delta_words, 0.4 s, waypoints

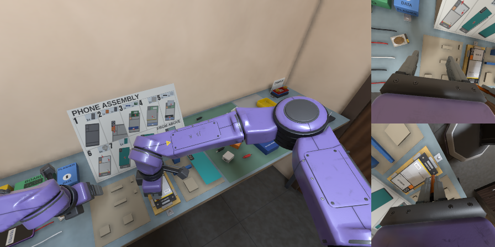R -93 549 279, 0 100 0, 7 0 -100, 11. L -309 540 261, -8 87 48, 89 -15 43, 70. Base. Camera 1449, 0 66 75, 100 0 0

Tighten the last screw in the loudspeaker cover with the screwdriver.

R right 10 up 5 away 6 ccw 32 close 11 L right 0 tipaway 0 B500500500
